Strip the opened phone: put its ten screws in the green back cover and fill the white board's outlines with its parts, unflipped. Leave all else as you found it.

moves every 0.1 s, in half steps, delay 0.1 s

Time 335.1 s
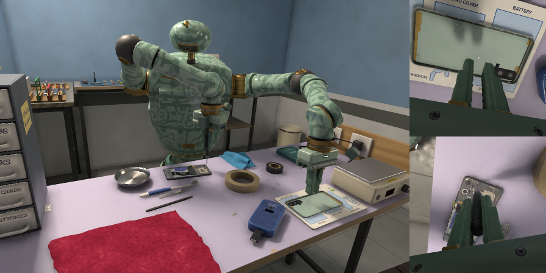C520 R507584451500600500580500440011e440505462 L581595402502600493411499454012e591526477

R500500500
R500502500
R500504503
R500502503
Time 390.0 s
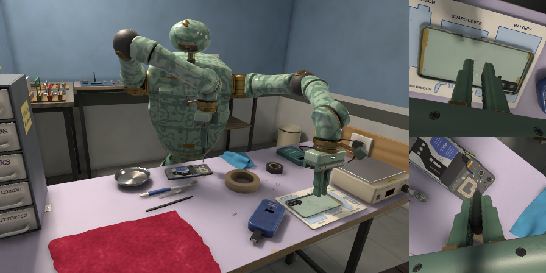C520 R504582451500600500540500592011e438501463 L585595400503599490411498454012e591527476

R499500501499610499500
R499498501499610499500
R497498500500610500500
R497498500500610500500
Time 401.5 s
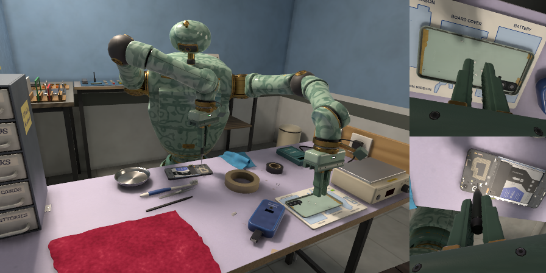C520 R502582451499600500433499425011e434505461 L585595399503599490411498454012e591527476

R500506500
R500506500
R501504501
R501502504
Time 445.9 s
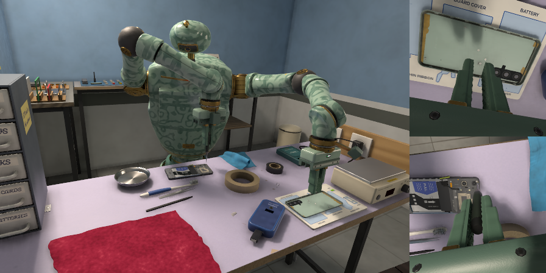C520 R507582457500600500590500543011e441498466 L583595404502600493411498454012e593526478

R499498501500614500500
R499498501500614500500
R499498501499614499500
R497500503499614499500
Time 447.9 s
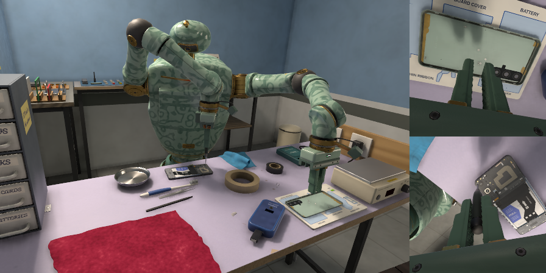C520 R506584458500600500488500401011e446492472 L583595404502600493411498454012e593526478

hold
R500502500500484500500
R500504500500464500500
R500504500501444501500
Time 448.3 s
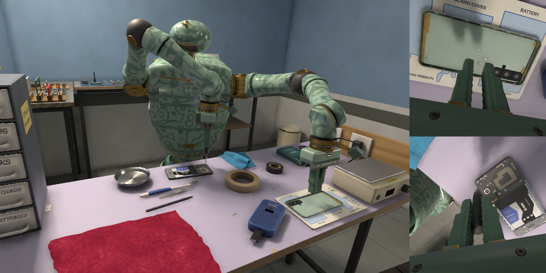C520 R506584458500600500496500400011e446492472 L583595404502600493411498454012e593526478

R500504500501426501500
R500504500503410500500
R500504500501396499500
R500502500500392500500
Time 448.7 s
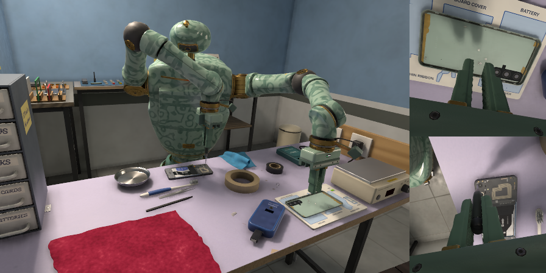C520 R507584457500600500552500415011e445495469 L583595404502600493411498454012e593526478

R501502501500390500500
R503502500501390501500
R503502500503392500500
R501502501503392500500
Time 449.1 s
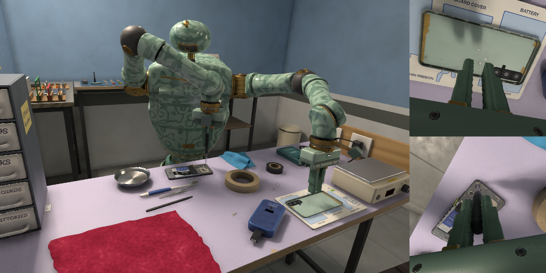C520 R507584457499600500598501480011e443498467 L583595404502600493411498454012e593526478

R501502501501390499500
R501502501501390499500
R501502501501392499500
R501502501500392500500
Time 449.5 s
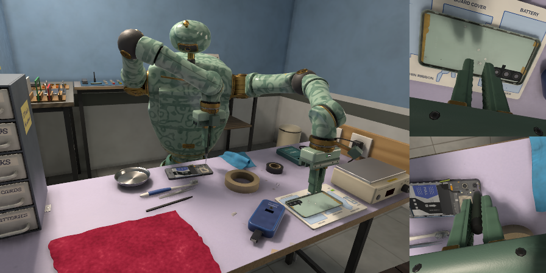C520 R507584457500600500582500558011e441501464 L583595404502600493411498454012e593526478

R501502501500390500500
R501502501503390500500
R501502501503392500500
R500502503501392499500e497504497
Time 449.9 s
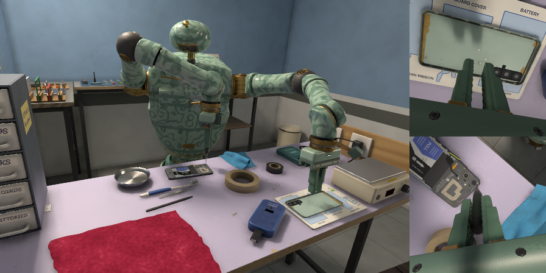C520 R507584457499600500514500599011e440503463 L583595404502600493411498454012e593526478

R500502503500390500500
R500502503501390501500
R500502503501390501500
R499502501503390500500
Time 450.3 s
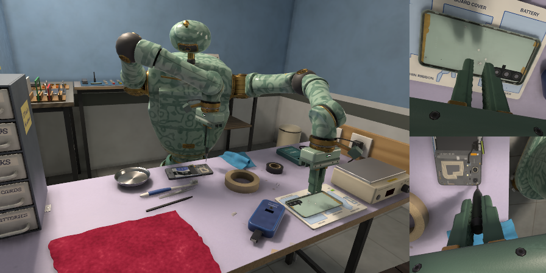C520 R507584458499600500437500578011e440503463 L583595404502600493411498454012e593526478

R499502501503392500500
R499502501503392500500
R499502501501390501500
R499502501501390501500
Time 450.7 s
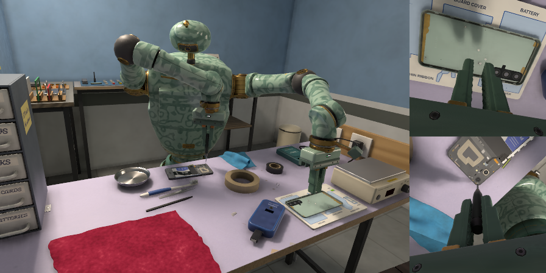C520 R507584458500600500400500507011e439505461 L583595404502600493411498454012e593526478

R497502500501390501500
R497502500501392501500
R497502500501398501500
R497502500500436500500
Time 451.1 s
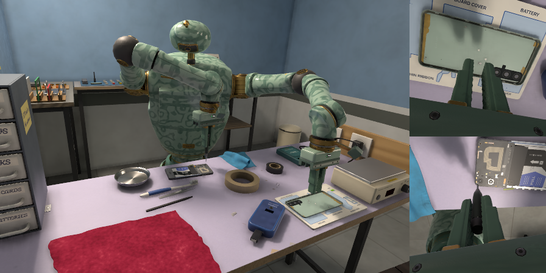C520 R506584458500600500426500433011e438506461 L583595404502600493411498454012e593526478

R499502501500478500500
hold
hold
R499496501
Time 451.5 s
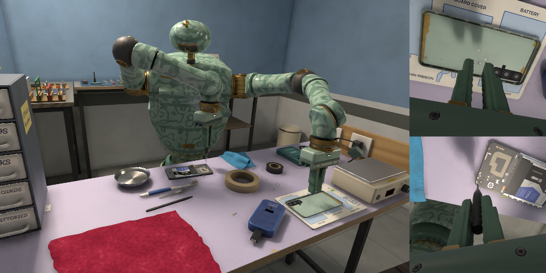C520 R506584457500600500440500420011e438506461 L583595404502600493411498454012e593526478

R499492501
R501490501500512500500
R501490501500532500500e504488507
R500492503500566500500
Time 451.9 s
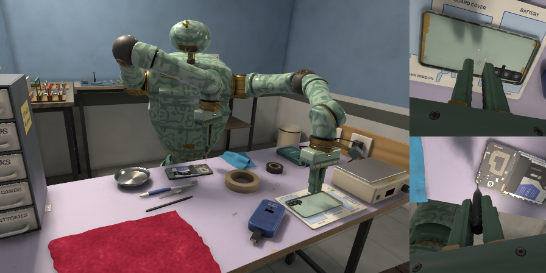C520 R506583458500600500434500425011e438506461 L583595404502600493411498454012e593526478

R500494503499596499500
R501496501499612499500
R501498501499616499500
R501500501499614499500
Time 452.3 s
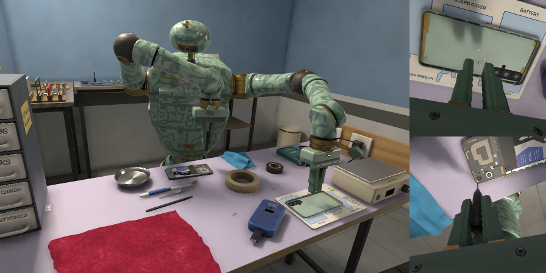C520 R507582458500600500401500487011e438504462 L583595404502600493411498454012e593526478

R501500501499614499500
R501498501499616499500
R500498500499614499500e504488507
R500498500499614499500
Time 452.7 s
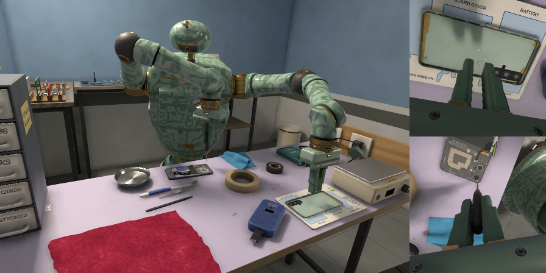C520 R507582458500600500426500567011e439503463 L583595404502600493411498454012e593526478

R501498501499616499500
R500500500499614499500
R499500499499614499500
R500500500499614499500
